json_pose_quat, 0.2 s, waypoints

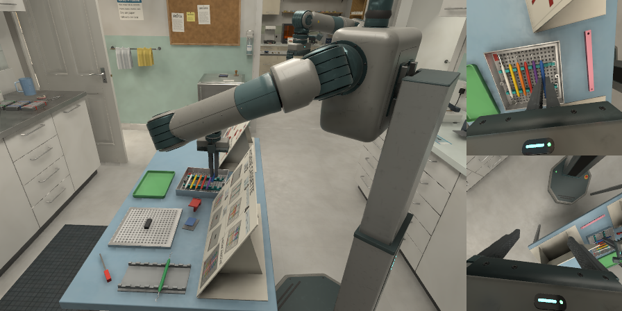R 441 -281 405, 0 0 -100, 0 100 0, 128. L 528 180 63, -1 0 -100, -82 -58 0, 8. Base. Camera -211 884 682, 59 -66 -46, -74 -67 1
{"right": {"position": [0.441, -0.281, 0.405], "rotation": [0.001, 0.000, -1.000, -0.001], "gripper": 0.128}, "left": {"position": [0.528, 0.180, 0.063], "rotation": [0.001, 0.888, -0.461, -0.003], "gripper": 0.008}, "base": [0.000, 0.000, 0.000]}

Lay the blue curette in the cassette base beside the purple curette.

{"left": {"position": [0.529, 0.180, 0.051], "rotation": [0.001, 0.888, -0.460, 0.001], "gripper": 0.000}}
